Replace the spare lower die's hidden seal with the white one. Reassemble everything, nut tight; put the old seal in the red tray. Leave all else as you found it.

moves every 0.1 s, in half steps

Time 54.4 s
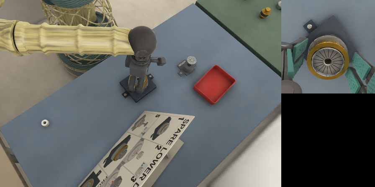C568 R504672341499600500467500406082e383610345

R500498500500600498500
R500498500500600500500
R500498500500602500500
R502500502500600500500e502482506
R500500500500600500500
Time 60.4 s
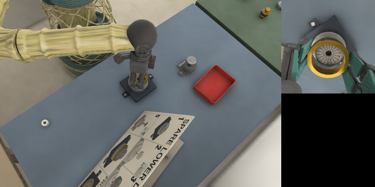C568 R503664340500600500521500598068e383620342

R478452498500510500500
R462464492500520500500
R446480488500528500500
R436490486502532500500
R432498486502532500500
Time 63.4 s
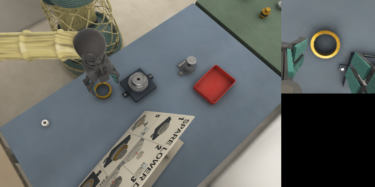C568 R471667333503600498588499548082e349621343

R538460506496588488500e518478502
R538470506496590486500e520478502
R538480508498590484500e518482502
R540486508500592482500e516484502
R538490506502592480500e518492500
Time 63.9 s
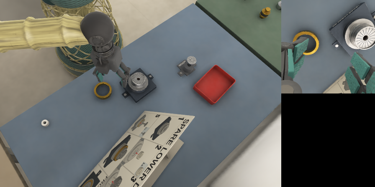C568 R482659335511599489593486465080e355615343

R540492506502590478497
R540496506504590476500
R538496506506590474496
R538498506508588474500e518498500
R538500508510588472500e520504498
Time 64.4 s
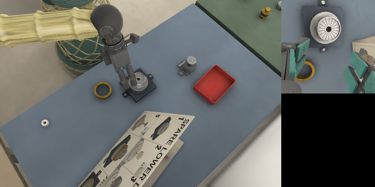C568 R491658336519596481537475411076e360613343

R540502508512588470500e518504498
R538502506512588468497e518504498
R538508506514584468500
R536514506514578470500
R528522506512562474500
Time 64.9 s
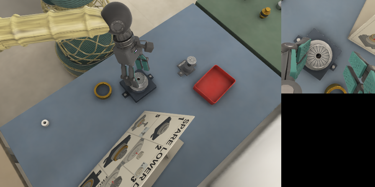C568 R502660338528592474454489412073e366614343

R518528504508542480500
R510532502504522490500
R504532502
R500520502
hold
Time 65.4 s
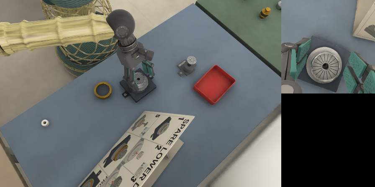C568 R505668339530591471431500428073e368618342

R500498500
hold
hold
hold
R500500500500500500464
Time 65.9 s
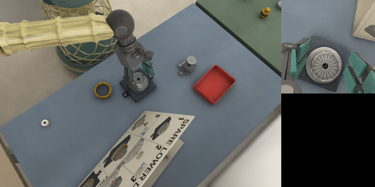C568 R505668339530591471431500427073e368617342

hold
hold
hold
hold
hold
R500488500
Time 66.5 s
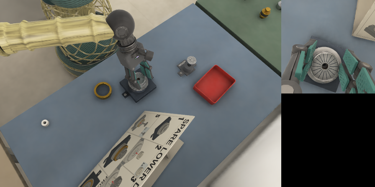C568 R505668339530591471431500427053e368617342

R500470500e498492502
R492458508e492490502
R478458518
R458468530500502500500
R434484546
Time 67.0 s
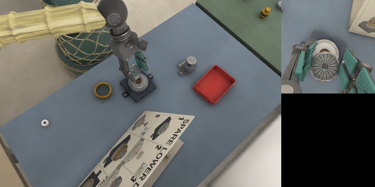C568 R498659343531590470431500428053e363614343

R424504554500502500500
R424524554502504500500
R436546546e448522502
R454564534e464534498
R472570520e480536496
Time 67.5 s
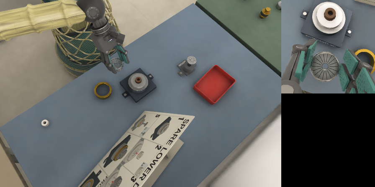C568 R482670355531590470429500429053e347618343

R486562510500500502500
R494548506
R500532504
R500518502
hold
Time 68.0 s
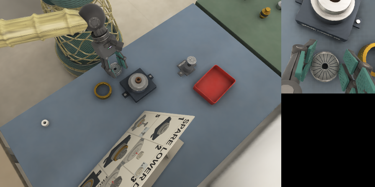C568 R481680356530591470429500429053e347623343

hold
hold
R500500500500500500519
hold
hold
hold
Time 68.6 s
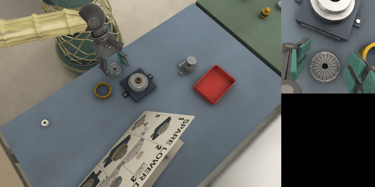C568 R480680356530591470429500429072e346623343

R502496500
R502478500
R504456500
R514434492e508478502
R530424480500500500484e522472502
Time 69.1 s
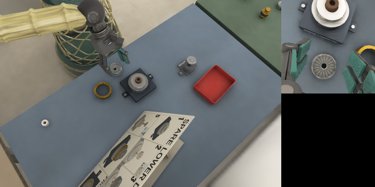C568 R482671355530590470429500429072e347619343

R554440464498498498500e540474500
R572460452498498498478e556480498
R580482446498498498500e564494496
R578498446496498498494e566502496
R560518458496498498500e550510496
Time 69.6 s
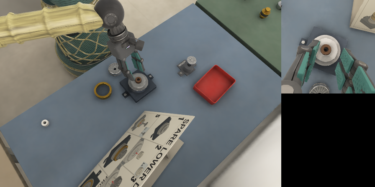C568 R500662342531590469431500428039e362616342

R538530474e530516496
R518536488e514520496
R506532496
R500520502
hold
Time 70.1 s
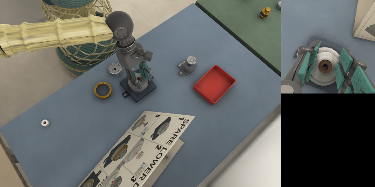C568 R505670339532589469431500428039e367619342

R500500500
hold
R500500500500500500469
hold
hold
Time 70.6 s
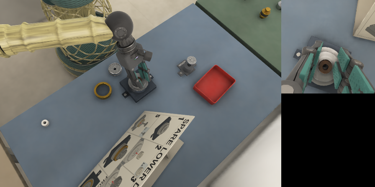C568 R505670339532589469431500428023e367619342

hold
R500496500
R502482500
R506466502500498500500
R530462504500496500500
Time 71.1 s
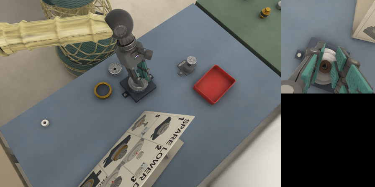C568 R506666339533589469431500427023e367618342

R560464504500496500500
R586476504500494500500
R602484506500492500500e594498510
R608490506498490498500e600506512
R610496504498490498500
